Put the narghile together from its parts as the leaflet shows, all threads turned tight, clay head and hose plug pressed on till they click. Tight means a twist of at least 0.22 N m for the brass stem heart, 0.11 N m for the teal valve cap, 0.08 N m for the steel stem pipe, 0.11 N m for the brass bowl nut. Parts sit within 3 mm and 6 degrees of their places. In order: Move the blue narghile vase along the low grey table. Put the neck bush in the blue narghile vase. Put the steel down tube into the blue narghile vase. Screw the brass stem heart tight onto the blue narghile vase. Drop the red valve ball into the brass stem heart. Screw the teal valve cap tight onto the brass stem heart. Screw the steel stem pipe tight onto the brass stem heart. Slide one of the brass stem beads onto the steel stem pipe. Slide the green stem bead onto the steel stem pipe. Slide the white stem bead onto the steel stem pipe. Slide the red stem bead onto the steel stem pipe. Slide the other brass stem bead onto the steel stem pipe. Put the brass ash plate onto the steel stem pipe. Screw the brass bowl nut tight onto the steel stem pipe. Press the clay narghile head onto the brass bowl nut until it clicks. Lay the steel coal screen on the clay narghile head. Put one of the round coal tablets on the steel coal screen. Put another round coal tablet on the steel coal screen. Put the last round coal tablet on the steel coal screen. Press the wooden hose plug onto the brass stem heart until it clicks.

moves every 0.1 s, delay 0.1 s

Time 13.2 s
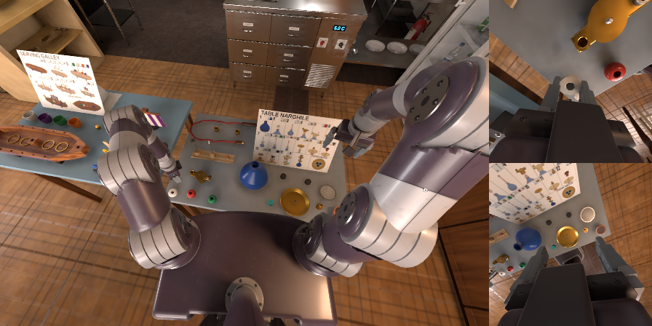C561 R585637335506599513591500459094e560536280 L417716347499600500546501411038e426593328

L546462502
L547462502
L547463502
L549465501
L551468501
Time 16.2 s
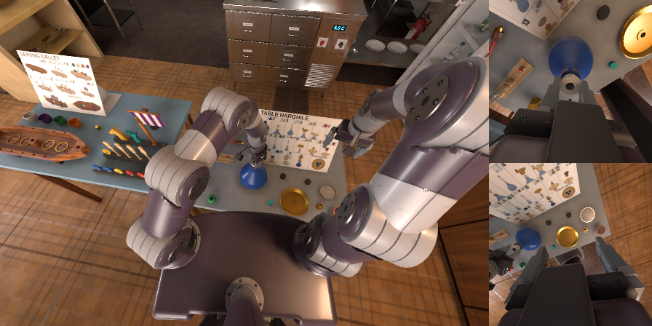C561 R585637335506599513591500459094e559536280 L512689353500600500547500412038e491575319

hold
hold
hold
L499501499
L499504499
L499505499
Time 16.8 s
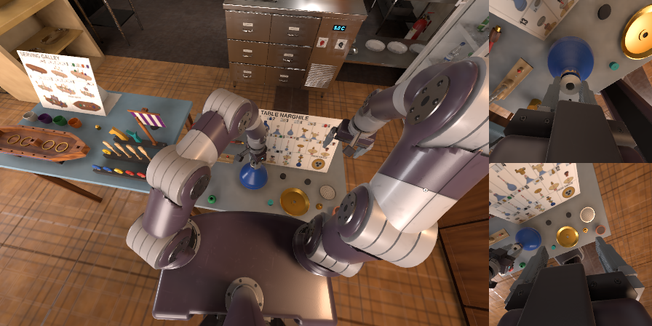C561 R585637335506599513591500459094e559536280 L512691353500600500547500411038e492576319

L500504499500500500517
hold
hold
hold
L498497499
L498487499
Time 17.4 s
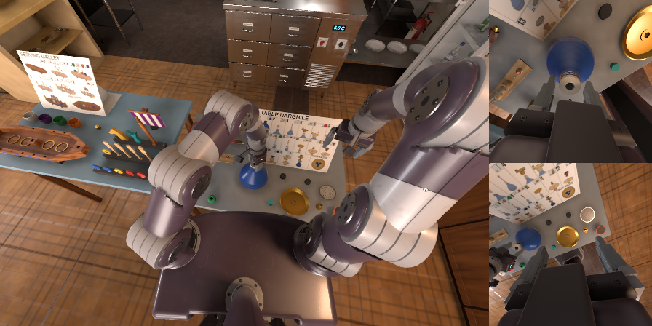C561 R585637335506599513591500459094e559536280 L512692353500600500547500411055e492577320

L495478501500500500491
L479479510
L461486518
L450494523
L446500525
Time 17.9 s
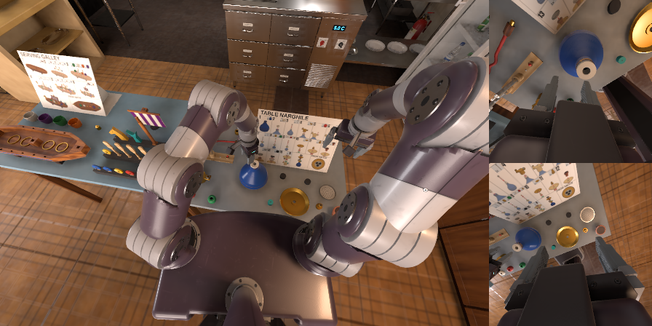C561 R585637335505599513591500459094e559536281 L501684358500600500547500411046e485571320

L445503526
L446502526501500500500
L446502525
L446503525
L446503526
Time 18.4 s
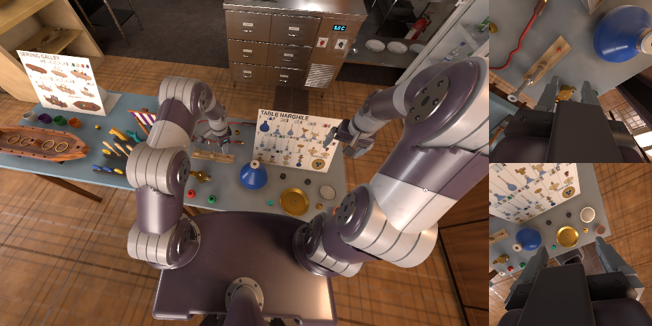C561 R585637335506599513591500459094e559535280 L472685372501600499546499411046e467574328

L445503526
L445503525
L446503525
L451502523
L457502520
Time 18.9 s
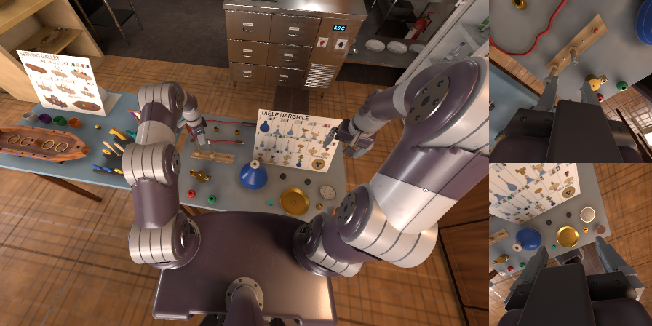C561 R585637335506599513591500459094e560535280 L441687387501600499547499412046e447585335

L470501514
L482501508
L492500504
L497499501
hold
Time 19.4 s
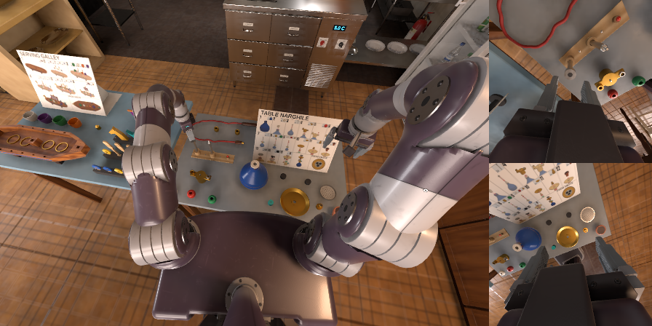C561 R585637335506599513591500459094e560535280 L432688392501600499547499412046e442590336

hold
hold
hold
L501499499
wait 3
L500507499
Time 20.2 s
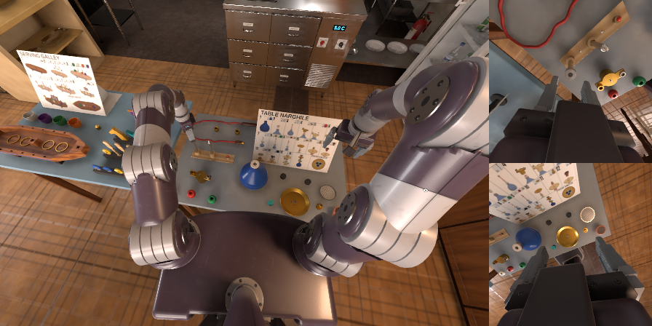C561 R585637335506599513591500459094e560535280 L432688392500600500547500412046e442590336

L501516499
L501521499
L501522499
L501520499
L500515499
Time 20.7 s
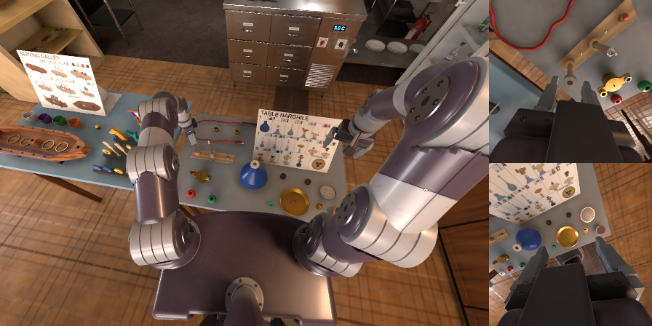C561 R585637335506599513591500459094e560535280 L432698392500600499547499412046e442597338

L500507499
L500501499
hold
L500499499500501500460
L500499499500501500460
L500499499501500500460
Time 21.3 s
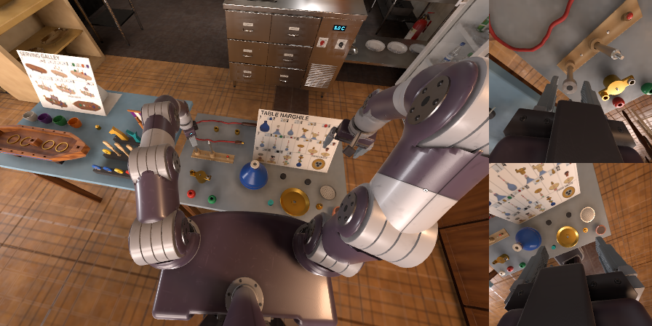C561 R585637335506599513591500459094e560535280 L432701392500600500546499411029e442600338

L500499499501500500490
L500493499500500500490
L500483500500500500490
L501470498
L504457495
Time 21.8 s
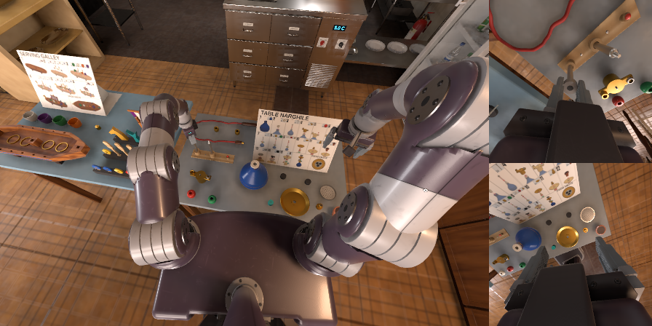C561 R585637335506599513591500459094e560535280 L432698392500600500546500411026e442597338

L513457487
L526468474
L536478466
L539483462
L540485461
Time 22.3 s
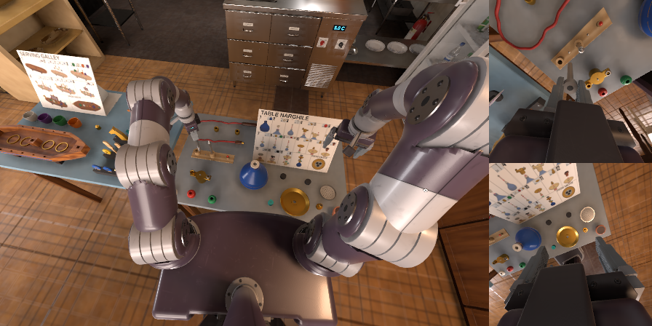C561 R585637335506599513591500459094e560535280 L442680383500600501546501411026e448576331

Re500501501 L541485460e524470483
L541485462
L543484464
L545483468
L546481471
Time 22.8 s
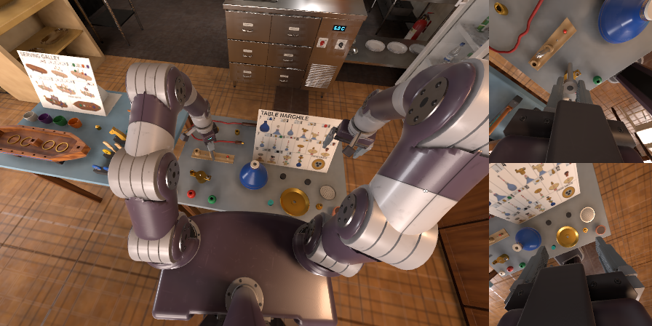C561 R585637335506599513591500459094e560536280 L467671361500600501546501411026e464558318

L547480477
L549479482
L551477486
L551476491499500499500
L549477497
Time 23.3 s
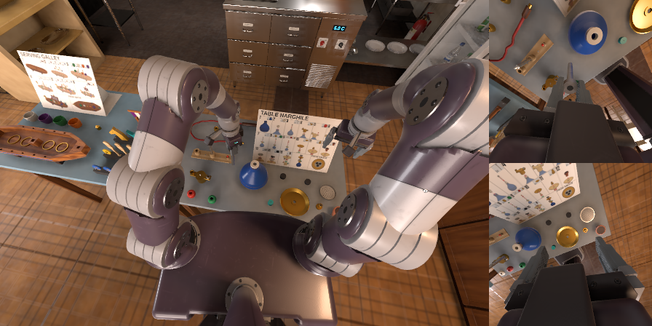C561 R585637335506599513591500459094e559536280 L490661352499600501546501411026e474552309

L545478501
L537482503
L526487502
L515492501
L506496500
